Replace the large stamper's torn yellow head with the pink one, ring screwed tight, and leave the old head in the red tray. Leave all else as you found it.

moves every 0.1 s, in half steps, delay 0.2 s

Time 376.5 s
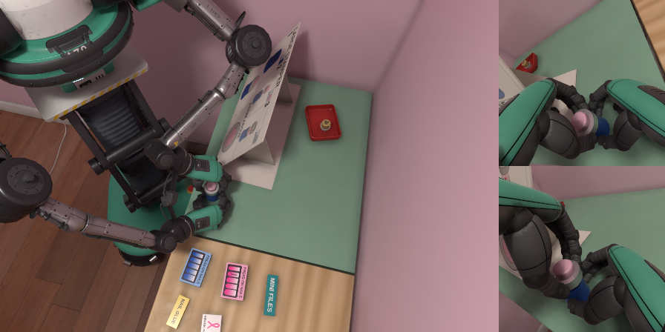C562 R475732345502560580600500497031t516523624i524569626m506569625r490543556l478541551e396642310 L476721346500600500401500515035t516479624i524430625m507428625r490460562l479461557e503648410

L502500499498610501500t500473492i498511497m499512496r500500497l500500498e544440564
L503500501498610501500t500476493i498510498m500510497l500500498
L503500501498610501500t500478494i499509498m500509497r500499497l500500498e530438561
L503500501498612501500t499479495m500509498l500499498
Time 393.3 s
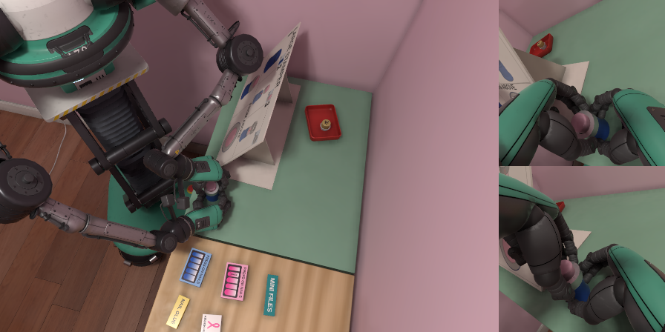C562 R475732345502560580600500498031t515523624i524569625m506569625r490543556l478541551e395642310 L476721347500600500404500472038t516482624i524430625m506428625r490460566l479461559e495658409

L500500500500588500500t501473493i498512497m500512496r500500497l501499497
L503500501498594501500t501479495i499510498m500510497r500500497l501499498
L503500501498596501500t500477494i499511497m500511496r500500497l500500498e548448551
L503500501498596501500t500475494i499512497m500512496r500500497l500500498
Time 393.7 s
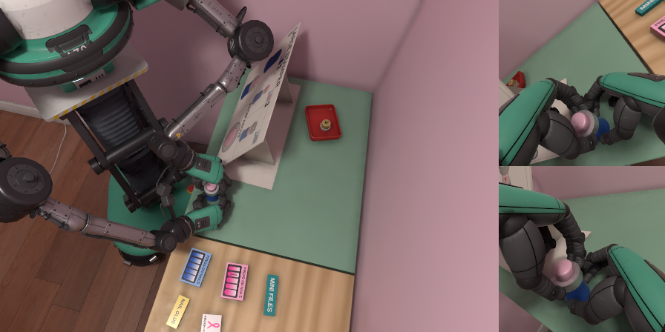C562 R475732345502560580600500497031t515523624i524569625m506569625r490543556l478541551e396642311 L476721346500600500406500533035t516480624i524431625m506429625r490460562l479460556e503650416

L503500501498594501500t500476493r500500497l500500498
R498504501 L503500501498594501500t500477494i499510497m500510496r500500497l500499498e531444557
L503500501498596501500
L502500499498598501500t499479495i498509498m500508497r500499498l500499498
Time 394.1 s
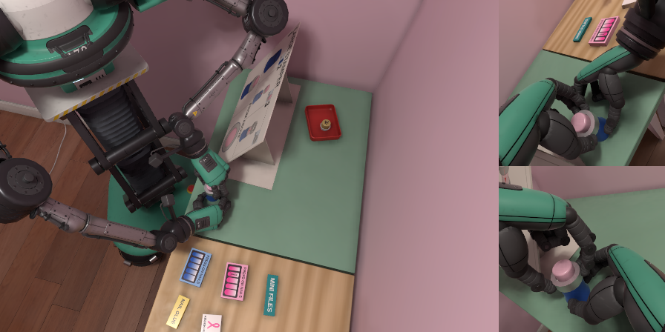C562 R475732345502560580600500497031t516523624i524569625m506569625r490543556l478541551e395642310 L476721346500600500441500580035t517480624i524431625m506430625r490460559l479460553e511639427

L504500498498594501500t499480495e519444518
L504500498499584503500
L506500498499566503500t499486497i499507498m500506498
L506500498498536501500t500496500i500502500m500502500
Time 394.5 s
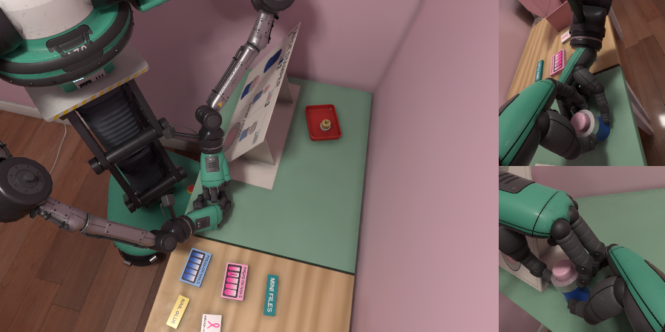C562 R475732345502560580600500497031t516523624i524569625m506569625r490543556l478541551e396642310 L476722346500600501503499600035t517480624i524430625m506429625r490459557l478459551e515627431

L506500498498508501500t500501500i500499500m500499500
L504498498500486500500t499501500i500499500
L504496498502468499500t499501500i500498500m500498500
L502496499502440499500t499502500i500498500m500497500e490542517
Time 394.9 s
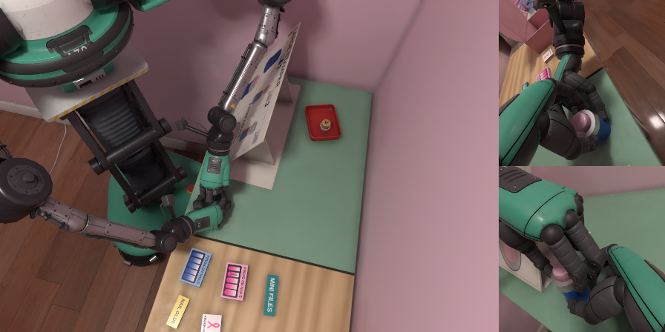C562 R475732345502560580600500497031t516523624i524569625m506569625r490543556l478541551e396642310 L476722346500600500515500599039t517482624i524429625m506428625r490459557l478459551e516625430

L500498500500414500500t500503500i500496500m500496500
L500498500500400500500i500497500e481558482
L500498500500396500500t500501500r500500501l500500501
L504500498501396497500
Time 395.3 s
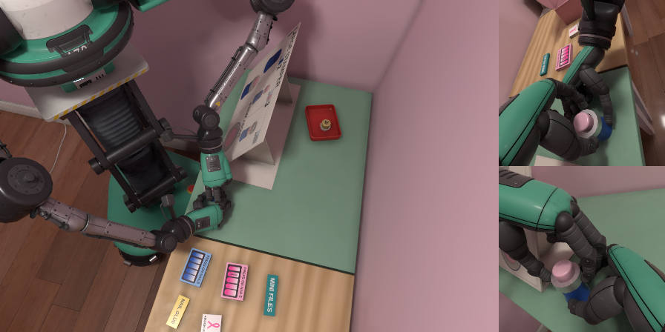C562 R475732345502560580600500497031t515523624i524569625m506569625r490543556l478541551e396642310 L476721346499600500461499592045t517485624i524425625m507425625r490459557l478459551e513635431

L502502499503396497500m499497501e466558436
L499502498504396498500
L499500498502398499500t499499500i500499500m500499500r500500502l501502502
L498502501502398499500i500498500r500502503l501502503e450552443
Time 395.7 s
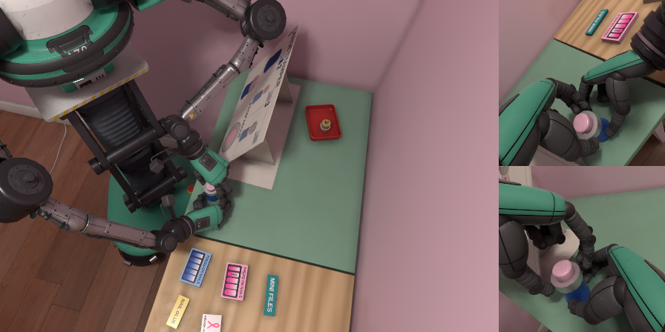C562 R475732345502560580600500498031t515523624i524569625m506569625r490543556l478541551e396642310 L477721346499600499405500532046t516486624i524425625m506424625r491459558l478459552e506647419

L498504501502404499500t499496500i500503500m500503500r499501508l500502507
L497506499502424499500t499494500i500504500m500504500
L498508501503450501500m500504500
L500504500502472499500t499500500i500504500m500504500
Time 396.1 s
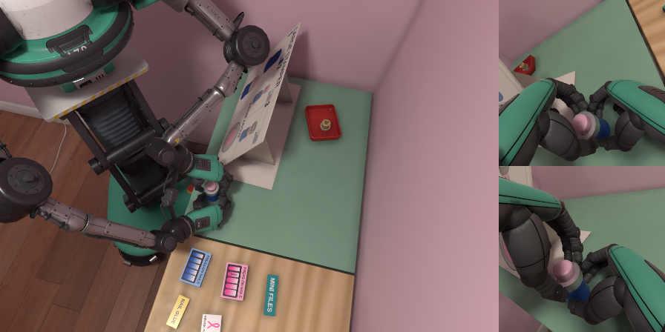C562 R475732345502560580600500498031t515523624i524569625m506569625r490543556l478541551e396642310 L476721346500600499403500476041t515483624i524427625m506426625r490460565l478461559e497657410

L500502500502492499500t500501500m500504500
L500500500500522500500t501497500i499500500m501500500
L500500500500550500500t502483497i499505499m500505498r500499498l501499498e529474516
L500500500500574500500t502472493i499511497m500510496r500500497
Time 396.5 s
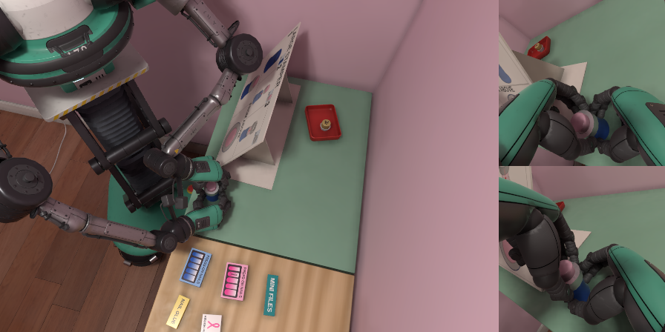C562 R475732345502560580600500498031t515523624i524569625m506569625r490543556l478541551e396642310 L476722347500600500405500470039t515483625i524430625m506428625r490460566l478461560e495658410

L500500500500590500500t501472492i499512497m499512496l501499497
L503500501498596501500t501472492i499513497m499513496r500500497e551450548
L503500501498598501500r500500497l501500498
L503500501500598500500t500474492i498512497m500512496r500500497l500500498
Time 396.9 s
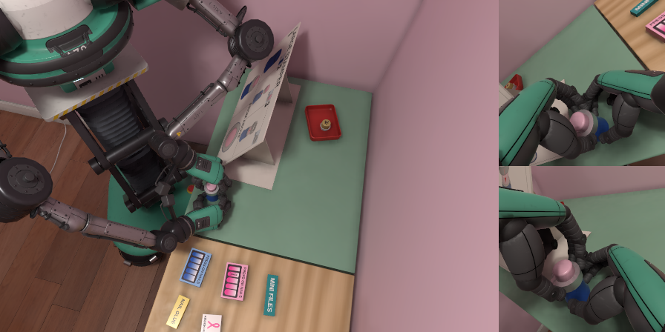C562 R475732345502560580600500497031t515523624i524569625m506569625r490543556l478541551e396642310 L476722346500600500404500529035t516479624i524431625m506429625r490460563l479460557e504649417

L503500501500596500500t500475493i498510497m500510497r500500497l500500498e536444559
L504500500498586501500t499477494i499509497m500509497l500500498
L503500501499574503500t498478495i499509498r500499497l500499498
Rt500528491m500488496 L502500499499566503500t497479495m501507498l500499498e517460530
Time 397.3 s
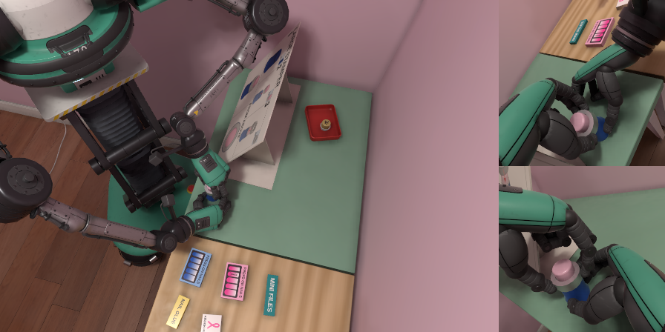C562 R475732345502560580600500497031t517523624i524569625m506569625r490543556l478541551e396642310 L476722346501600500443500582035t517480624i523430625m505430625r490460560l479460554e511639428

L504500498498562501500i499509498r500499498l500499498
L506500498498560501500t497480495r500499498l500499498
L504500498498558501500t497481495
L504500498498554501500r500499499
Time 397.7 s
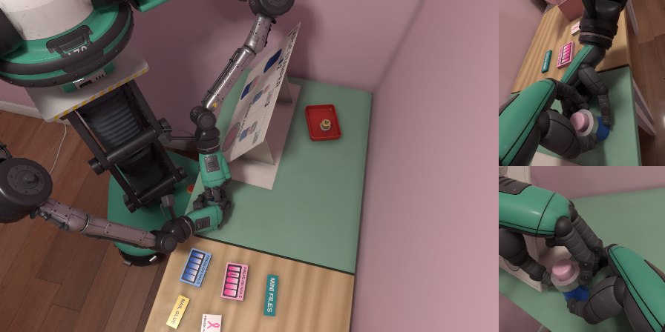C562 R475732345502560580600500497031t516523624i524569625m506569625r490543556l478541551e396642310 L476722346500600500490500599035t517479624i524430625m506428625r490459557l478458551e514632432

L506498498500546500500t496480495r500498499
L505498496500528500500
Lt494479495i499510498m500509497
hold
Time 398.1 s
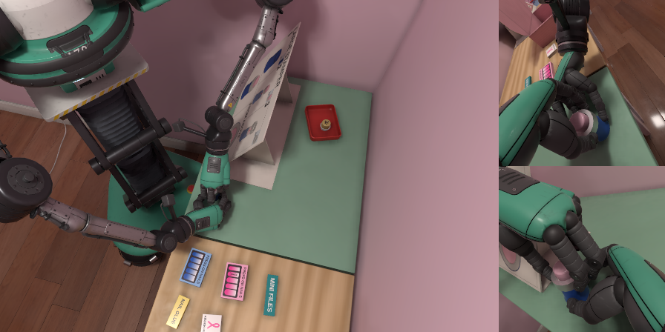C562 R475732345502560580600500497031t517523624i524570625m506569625r490543556l478541551e396642310 L476722346500600500515500599035t517479624i524430625m506428625r490457556l478458551e515625430

L504500498
Rt498527491 L504500498500504500500
L503500497500516500500t494480495i498509498m501509497e503478481
L503500497498524501500
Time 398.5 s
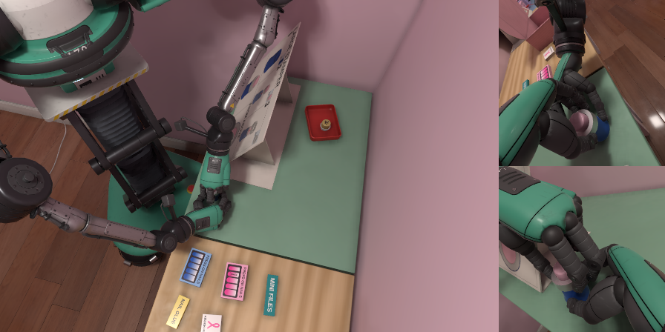C562 R475732345502560580600500497031t517523624i524570625m506569625r490543556l478541551e396642310 L476722346500600501517500599034t517479624i524430625m505428625r490457556l478458551e516625430

L505500496497518499500t493481495
hold
hold
R497500503t498520495i499488497m500492498 L503500497500492500500t494487497i500506499m500506498
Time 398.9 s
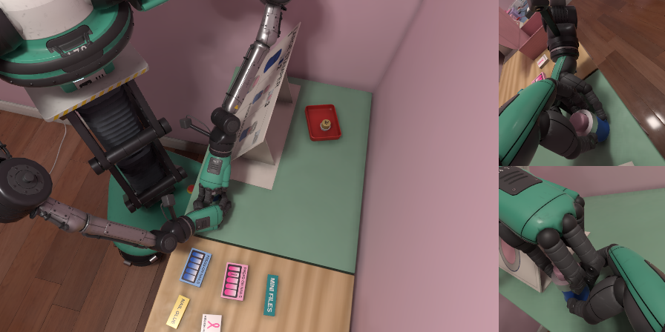C562 R475732345503560580600500497031t517523624i524570625m506569625r490543556l478541551e396642310 L476722346500600500527500596035t517479624i523430625m506428625r490457556l478458551e516621427

R497498503t499506499i500496499m500498499 L503500497500484500500t498496500i500502500m500502500
R497498503t500499500i500501500m500501500 L504498498500482500500t500501500i500499500m500499500
R497498503t500499500i500501500m500501500 L504496498500484500500t500501500i499498500m500499500
Rt500498500i500501500m500502500 L504488498t500501500i499498500m500498500
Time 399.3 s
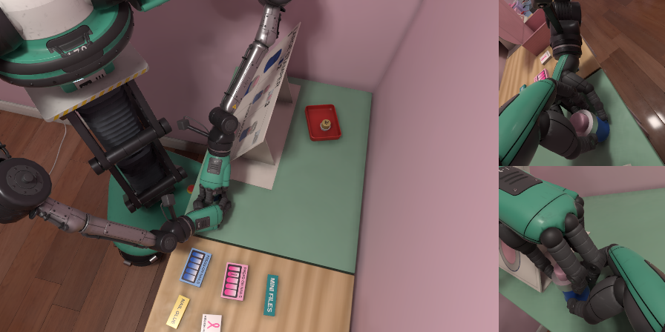C562 R475732345502560580600500497033t516522624i525571626m506570625r490543556l478541551e395642310 L476722346500600500519500598037t518481625i524430625m506428625r490457556l478458551e516624430

R498498501t500497500i500501500m500502500 L500474500t500499500i499500500m500500499
R499492492t500494500i500505500m500506500r500499502l500499501 L499450498t500502500i500497500m500496500
R498484481t499490500i499511500m500511500r500497503l500499503 L498430501500498500500t499509500i500489500m500491500r500501502l500501501e506456515
R499472461t499486500i499514500m500515500r500498506 L487416505501494508500t498514500i501484500m500486501r500502506l501502505e505452522
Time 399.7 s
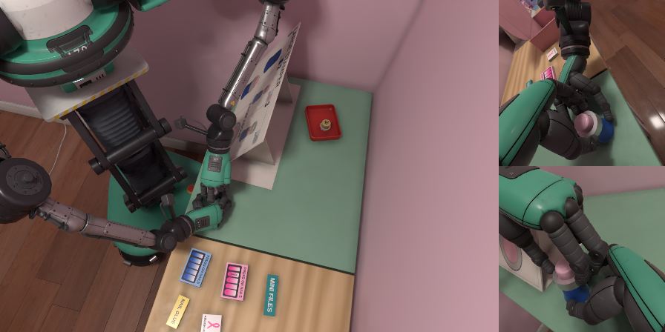C562 R475731345502560580600500498040t516519624i524574626m506573625r490543556l478541551e395641310 L477716346500600500515500599040t518482625i523428626m506426625r490457556l478458551e516622432

R496460450t499488500i500512500m500512500r500499504l501499505 L475414508501490517500i500487500m500488500r500502504l501501504e503458533
R484446442m500507500r500500503 L466426512502486525500i500493500r500503504l501502504e500472537
R469436443m500503500r500500502l500500503 L463440516502482530500t499502500r500501505l500501504e497484534
R452432459r500500502l500500502 L461450516503482532500l500501504
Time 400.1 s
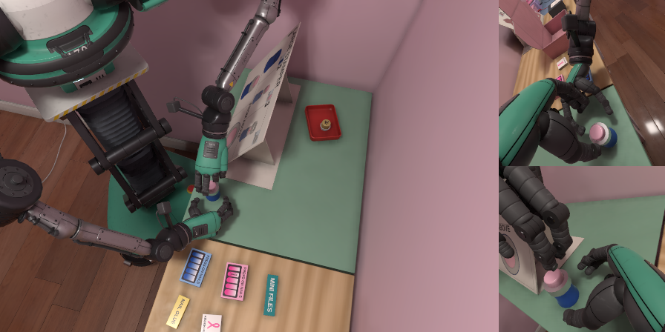C562 R472721333502561580600500497070t515504624i524589626m506589625r490540562l479539557e393634305 L471698348486599500506501600069t516495625i523411626m506411625r490460561l479461556e517614438

R438432476r500500502l500500502 L463454516502484530500r500499503
R435436486r500500502 L472462510501486523500r500500502
R443446489r500500502 L479476507501490517500
R460464493 L489490505
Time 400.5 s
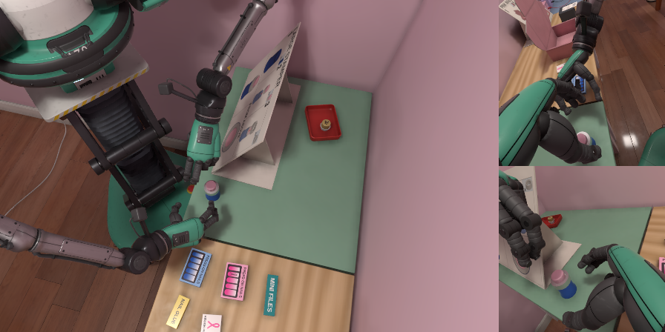C562 R462709328502561579600500497071t515504624i524590626m506589625r490540565l478539559e381620296 L464690350470595498495501600070t515496625i523411626m506411625r490460565l478461559e516613445

R476478495
R488490498
hold
hold
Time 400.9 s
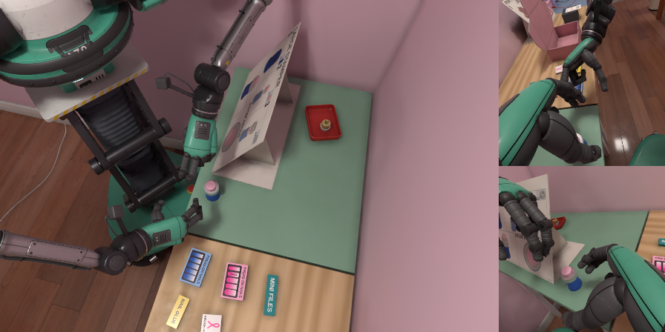C562 R456703327502561580600500498071t515504624i524590626m506589625r490540566l478539559e376614293 L462688351466594497494500600070t515496625i523411626m506411625r490460566l478461559e516613446

hold
hold
hold
hold
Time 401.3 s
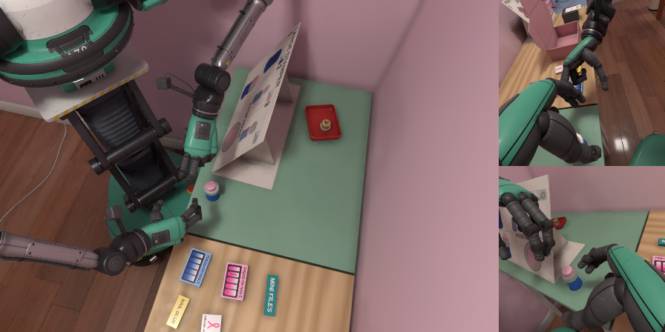C562 R456704327502560580600500498071t515504624i524590626m506589625r490540566l478539559e376614293 L462688351466594497494500600070t515496625i523411626m506411625r490460566l478461559e516613446

hold
hold
hold
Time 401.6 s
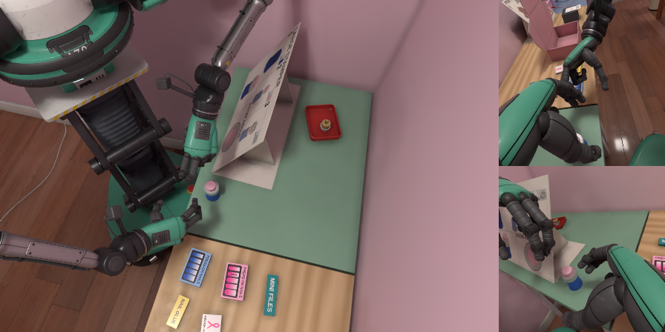C562 R456704327502560580600500498071t515504624i524590626m506589625r490540566l478539559e376615293 L462688351466594497494500600070t515496625i523411626m506411625r490460566l478461559e516613446

hold
hold
hold
hold
hold
R500498500
done
